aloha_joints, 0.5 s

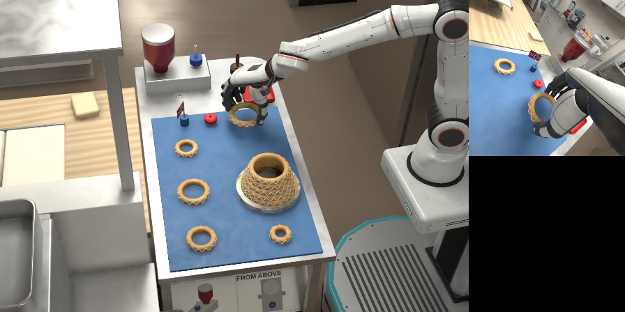R joints 20 5 113 -43 38 44, 592 -243 995, 1 -1 -100, 65 -76 2, 88, tips 22 12 177, 30 121 178, 5 122 178, -18 117 173, -39 119 155. Torso joints 472. Base. Camera 1013 1255 2384, -18 -68 -71, -97 24 1
[0.348, 0.088, 1.968, -0.755, 0.656, 0.760, 0.65, 0.022, 0.012, 0.177, 0.030, 0.121, 0.178, 0.005, 0.122, 0.178, -0.018, 0.117, 0.173, -0.039, 0.119, 0.155, 0.472, 0.000, 0.000, 0.000]

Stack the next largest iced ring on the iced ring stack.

[0.119, -0.037, 1.972, -0.809, 0.867, 0.771, 0.54, 0.022, 0.032, 0.176, 0.029, 0.112, 0.178, 0.006, 0.115, 0.177, -0.018, 0.117, 0.173, -0.039, 0.119, 0.155, 0.472, 0.000, 0.000, 0.000]
